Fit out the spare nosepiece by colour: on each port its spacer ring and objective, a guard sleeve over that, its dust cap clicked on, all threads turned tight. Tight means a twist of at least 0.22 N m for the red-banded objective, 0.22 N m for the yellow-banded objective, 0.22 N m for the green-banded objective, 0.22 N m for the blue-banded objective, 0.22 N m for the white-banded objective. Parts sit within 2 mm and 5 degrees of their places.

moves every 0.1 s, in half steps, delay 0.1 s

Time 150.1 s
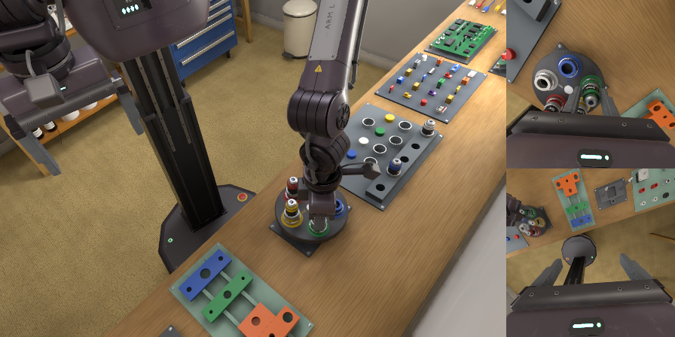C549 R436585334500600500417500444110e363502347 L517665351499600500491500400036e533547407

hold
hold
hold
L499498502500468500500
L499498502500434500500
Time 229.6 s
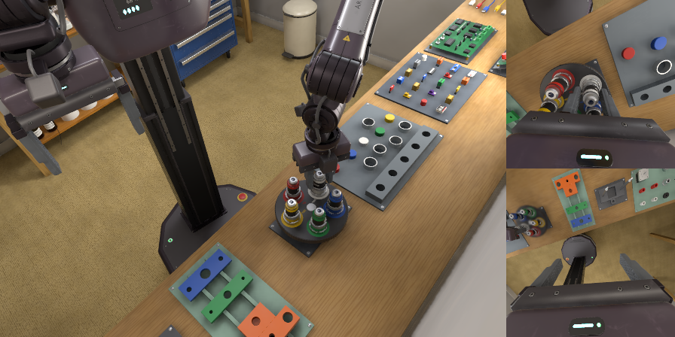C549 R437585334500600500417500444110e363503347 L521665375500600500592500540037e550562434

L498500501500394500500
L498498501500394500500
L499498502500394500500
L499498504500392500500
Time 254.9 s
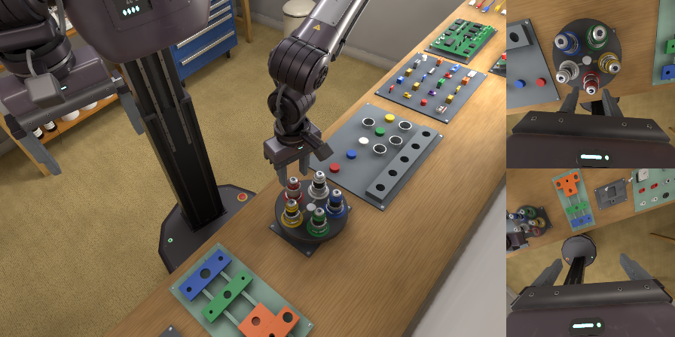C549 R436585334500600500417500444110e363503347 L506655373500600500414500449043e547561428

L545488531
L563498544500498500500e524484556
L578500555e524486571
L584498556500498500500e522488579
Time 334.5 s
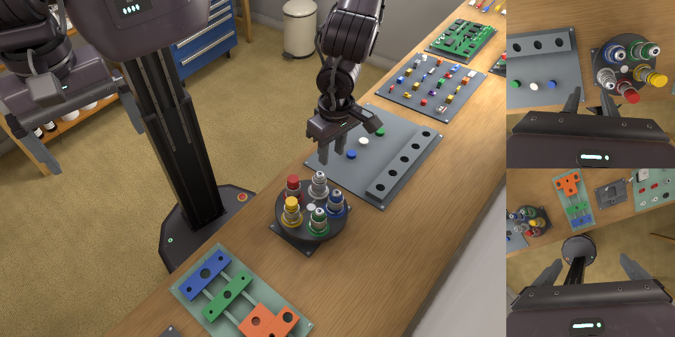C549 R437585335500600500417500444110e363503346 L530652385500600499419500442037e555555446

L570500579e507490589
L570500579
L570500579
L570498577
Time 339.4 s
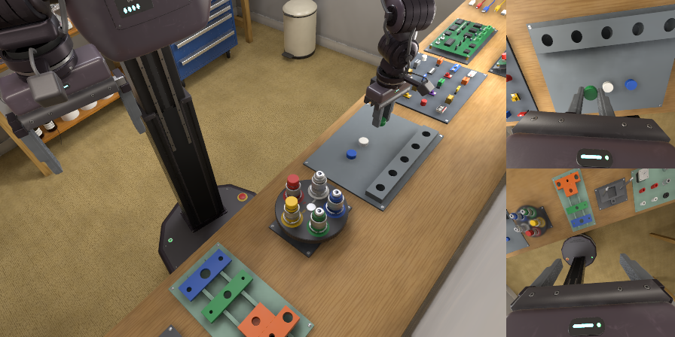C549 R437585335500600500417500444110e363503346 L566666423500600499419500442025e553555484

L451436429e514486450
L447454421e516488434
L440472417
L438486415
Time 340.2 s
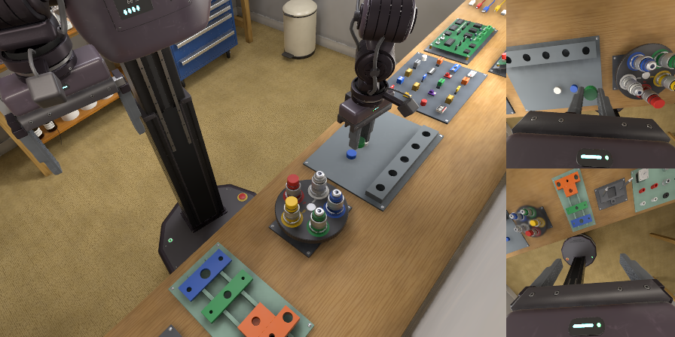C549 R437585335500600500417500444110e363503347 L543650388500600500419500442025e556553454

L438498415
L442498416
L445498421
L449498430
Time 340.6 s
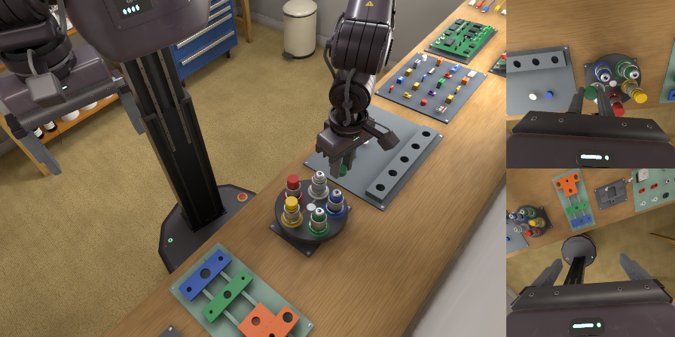C549 R437585334500600500417500444110e363503347 L529650368500600500419500442025e551554433

L456498440
L467498454e467500447
L476498466
L485498479
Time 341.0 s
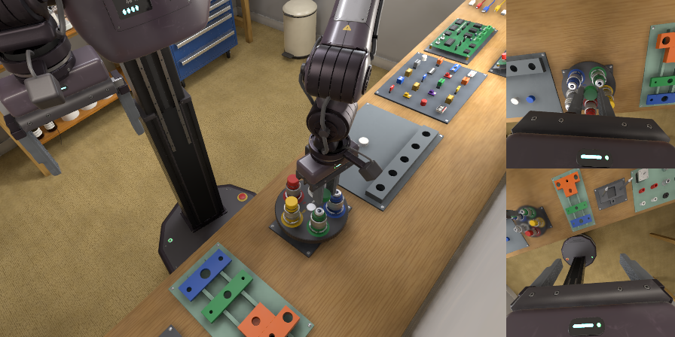C549 R436585334500600500417500444110e363503347 L520650354500600500419500442025e543555419

L491502489
L497510497
L499520502
L501520504
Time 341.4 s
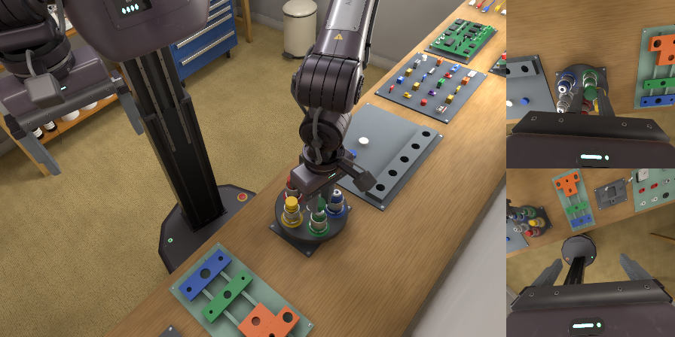C549 R436585334500600500417500444110e363503346 L517651350500600500419500442025e540556415

L499512502
L499506502
hold
hold
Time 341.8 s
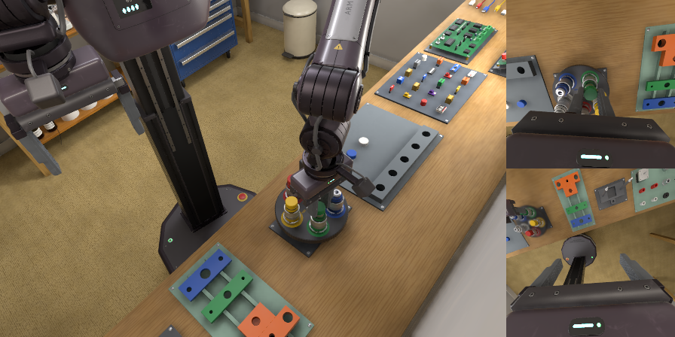C549 R436585334500600500417500444110e363503346 L517655350500600500419500442025e540558415

hold
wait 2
L503498505
hold
hold
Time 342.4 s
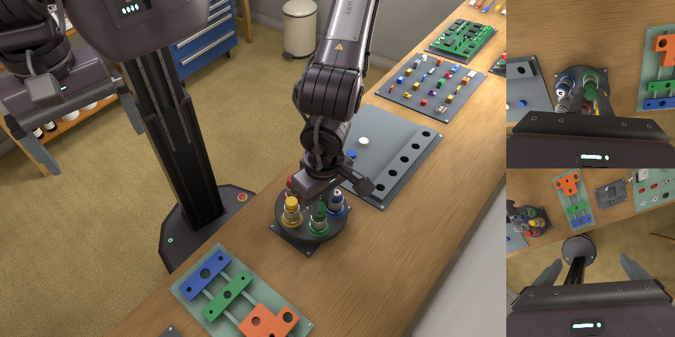C549 R436585334500600500417500444110e363503346 L518655350500600500419500442025e540558415

hold
L499504504
L497508503
L497510503
L499512502
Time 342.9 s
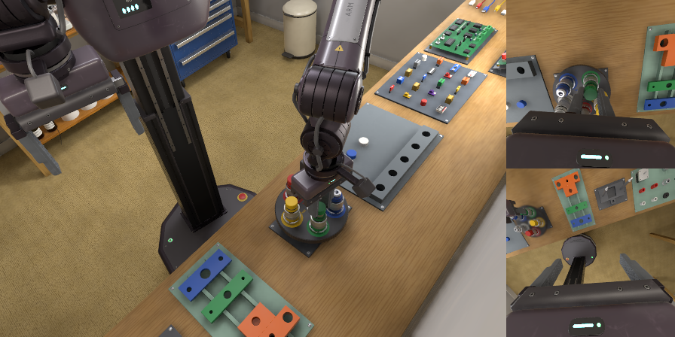C549 R436585334500600500417500444110e363503346 L517656350500600500419500442025e540558415

L501512502
L499512504
L499508504
L499510504
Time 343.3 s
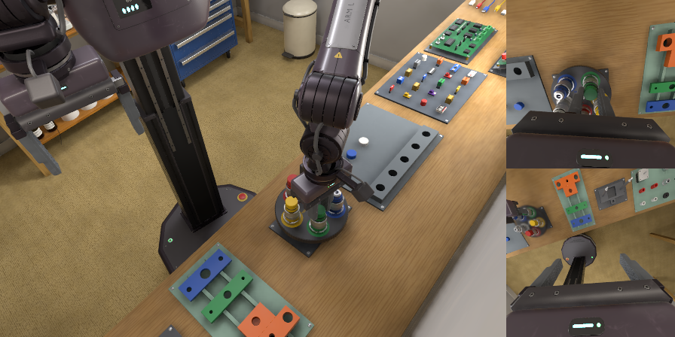C549 R436585334500600500417500444110e363503346 L517658350500600500419500442025e539559415

L499512504
L499516504
L499520504
L499522504
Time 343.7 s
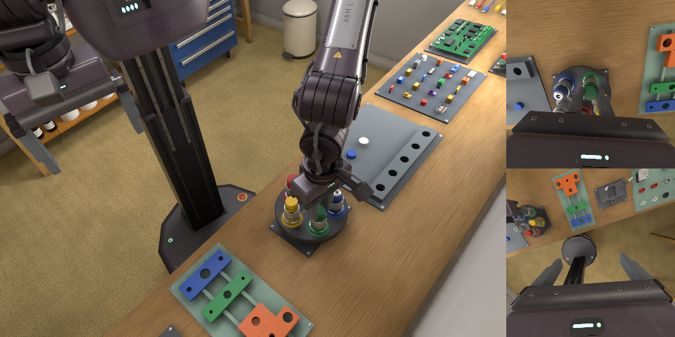C549 R436585335500600500417500444110e363502346 L517658350500600500419500442025e539560415

hold
hold
L499518504
hold
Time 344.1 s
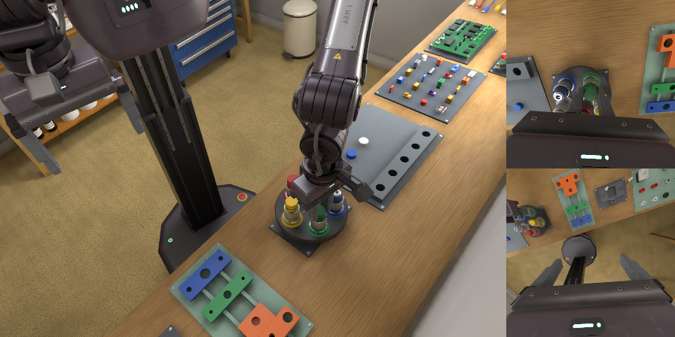C549 R436585335500600500417500444110e363502346 L517659350500600500419500442025e539560415

L499516504
L499510504
L499504504
L499500504
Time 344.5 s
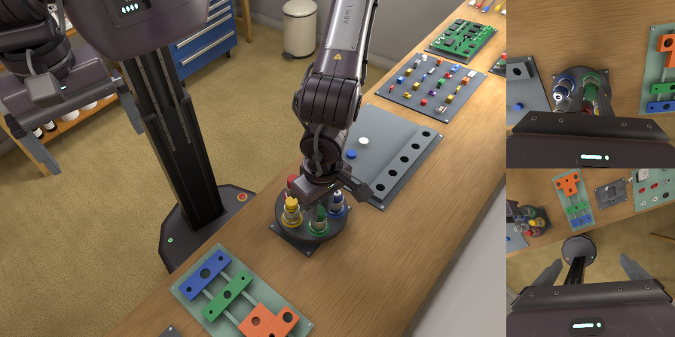C549 R436585335500600500417500444110e363503346 L517659350500600500419500442024e539560415

L499498504500500500511
L499496504
hold
hold
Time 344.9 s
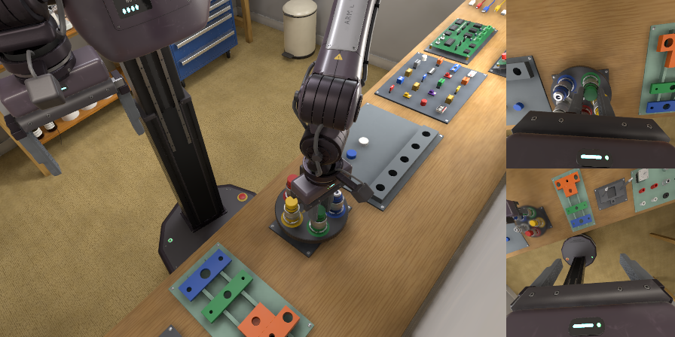C549 R436585334500600500417500444110e363503346 L517659350500600500419500442024e539560415

hold
hold
hold
hold
L499488502
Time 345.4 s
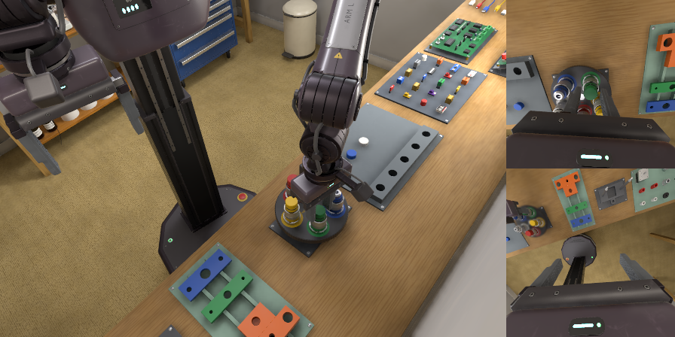C549 R436585335500600500417500444110e363503346 L517658350500600500419500442035e539560415

L500474506
L506466514e510478509
L510464525
L521476545
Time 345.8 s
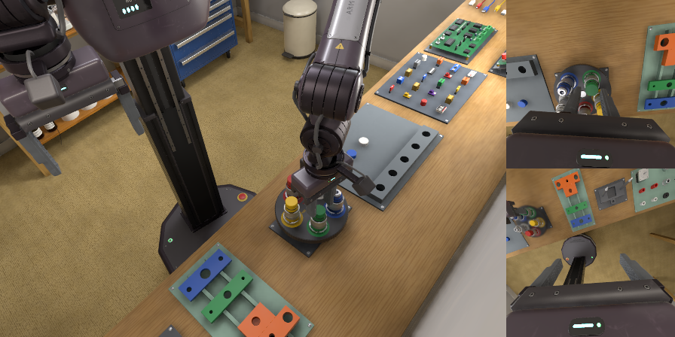C549 R436585334500600500417500444110e363503346 L518654351500600500419500442035e541557416

L530492564
L539500579
L543500586
L544500591e532492579
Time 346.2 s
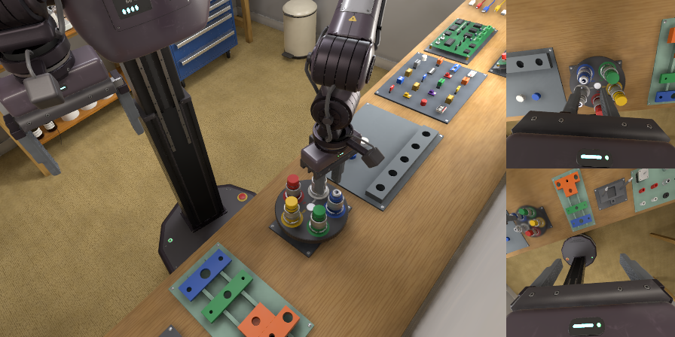C549 R436585334500600500417500444110e363503347 L524651364500600500419500442035e549555429

L542500590e527490584
L542498588e522490587
L542498588
L539500585
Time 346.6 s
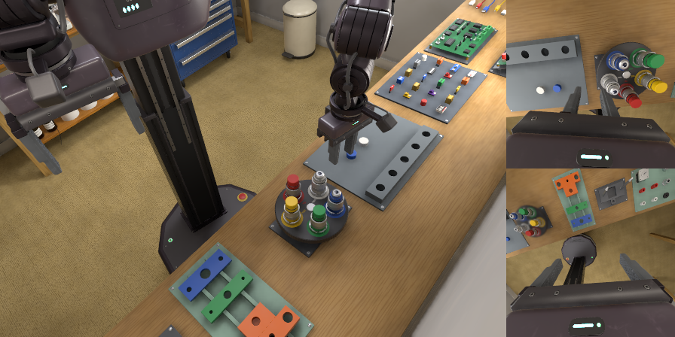C549 R437585335500600500417500444110e363503346 L534651384500600499419500442035e555553449

L537500578
L532510571
L527520559
L521542545
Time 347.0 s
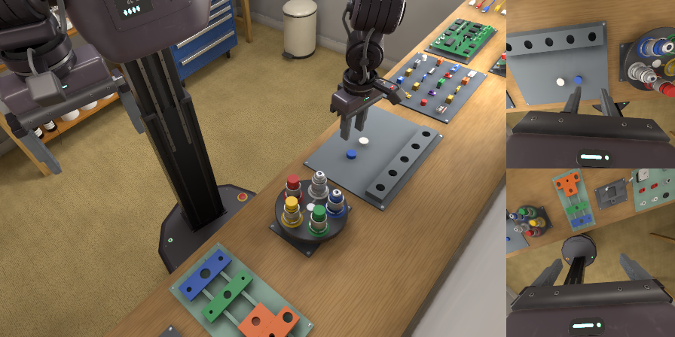C549 R437585335500600500417500444110e363503347 L543652401500600500419500442035e556553468

L514562531e499510504
L509572521
L505570512
L500558506
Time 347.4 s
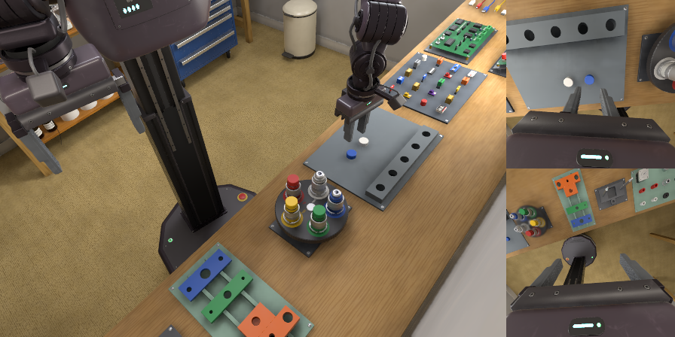C549 R437585335500600500417500444110e363503346 L547664409500600500419500442035e555556471

L498542501
L498524501
L498510501
L498502501
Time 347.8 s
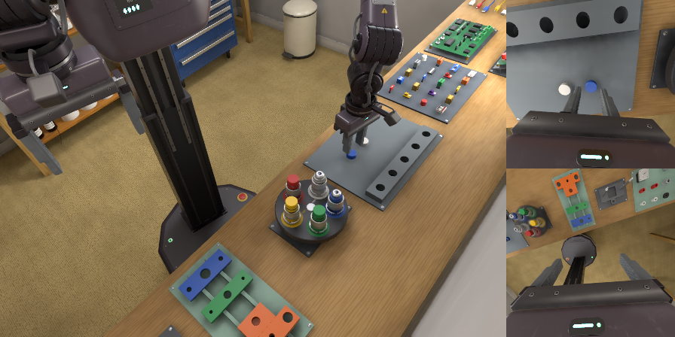C549 R437585335500600500417500444110e363503346 L547675410500600500419500442035e555560468

hold
hold
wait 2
L496498499
hold
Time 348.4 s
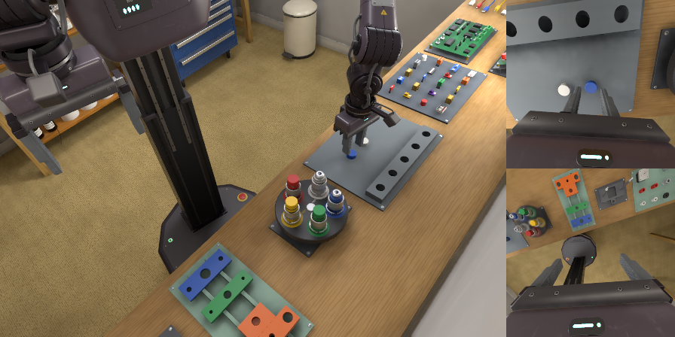C549 R437585335500600500417500444110e363503346 L547675410500600500419500442035e555560468

hold
hold
L498516501
L498532501
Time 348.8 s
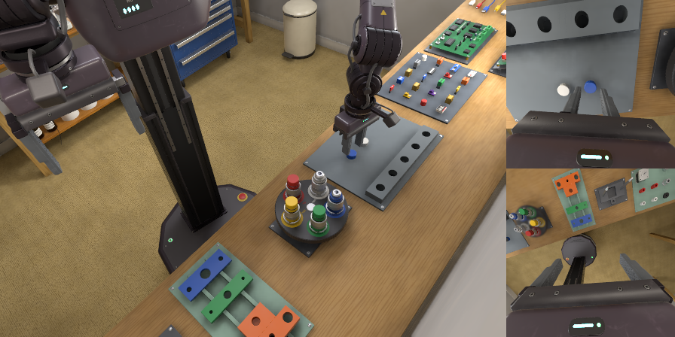C549 R437585335500600500417500444110e363503346 L547676409500600500419500442035e555560468

L498530499
L500520500
hold
hold
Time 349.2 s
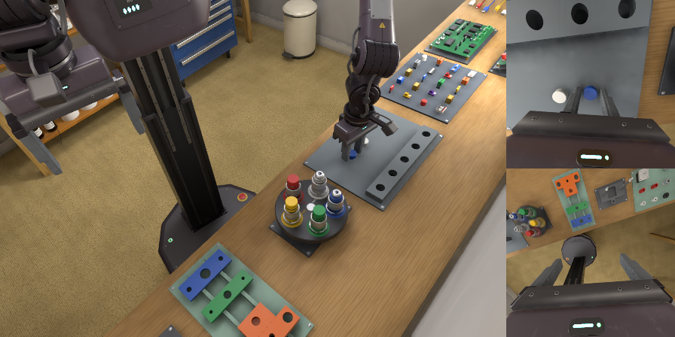C549 R437585335500600500417500444110e363503346 L547682409500600500419500442035e555563465

L498498501500500500464
hold
hold
hold
hold
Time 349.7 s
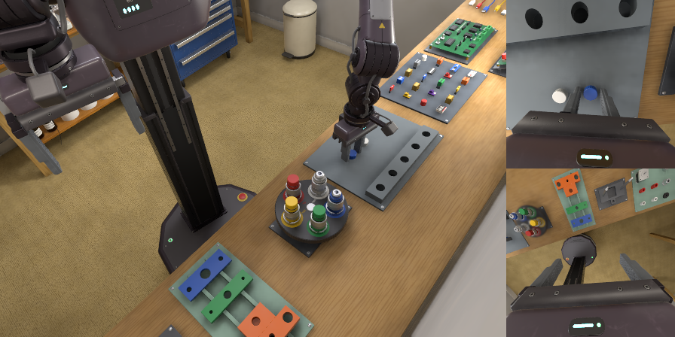C549 R437585335500600500417500444110e363503346 L547682409500600500419500442035e555563465

hold
hold
hold
L497490497
L494476492
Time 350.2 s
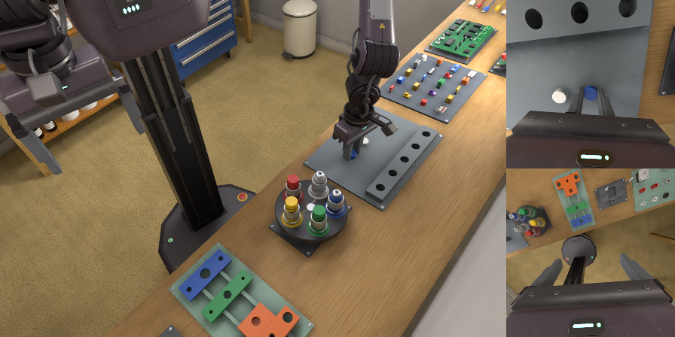C549 R437585335500600500417500444110e363503346 L547682409500600500419500442024e555563465

L489452478
L485432465e504476485
L478424451e504476470
L473424441e503478459
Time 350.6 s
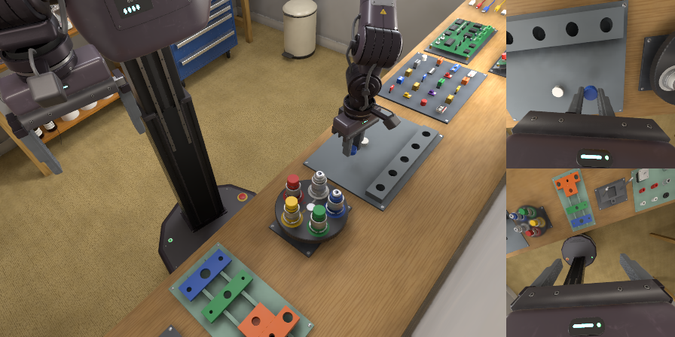C549 R437585335500600500417500444110e363503346 L545670403500600500419500442024e556559465

L470426436e500478446
L471432432
L469444425
L468458421
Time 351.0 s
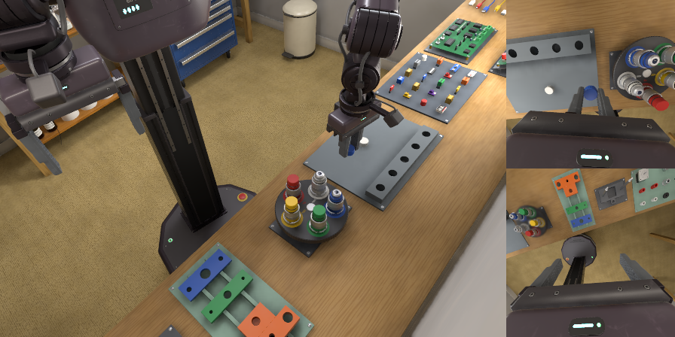C549 R437585335500600500417500444110e363503346 L538654388500600500419500442024e556555455

L467476423
L468488427
L472496436
L477498448498500499500e478500442
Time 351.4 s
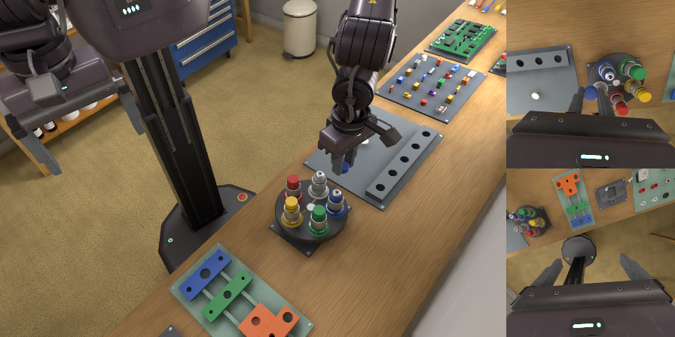C549 R437585334500600500417500444110e363503347 L531650370500600500419500442024e552554438

L481500462e481496455
L488498474e486500469
L492500485
L496502493
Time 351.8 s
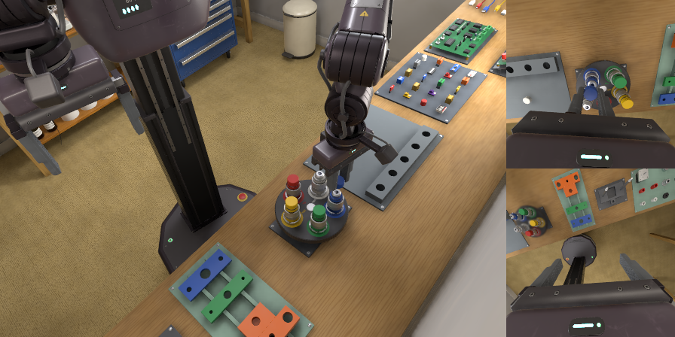C549 R436585334500600500417500444110e363503347 L528650362500600500419500442024e549554429

L499510498
L499520502
L499520502
L499512502
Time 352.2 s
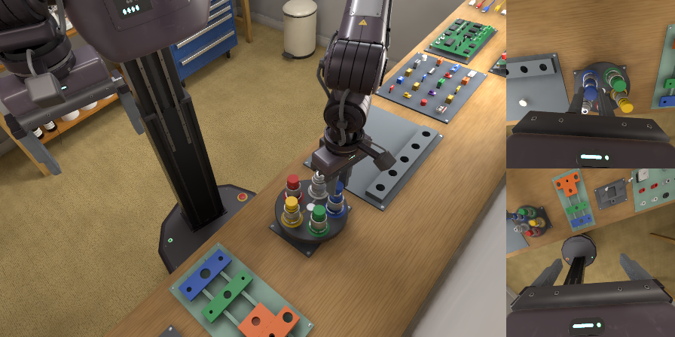C549 R437585334500600500417500444110e363503347 L528653361500600500419500442024e548555427

L499506504
hold
hold
hold
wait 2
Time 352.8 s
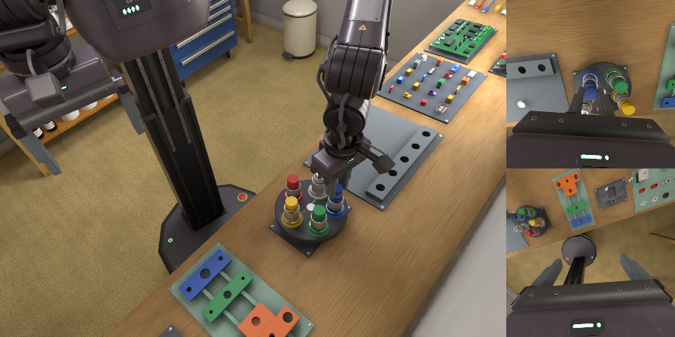C549 R437585334500600500417500444110e363503347 L528655361500600500419500442024e547556427

hold
L501498502
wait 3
L497502503
L497506503
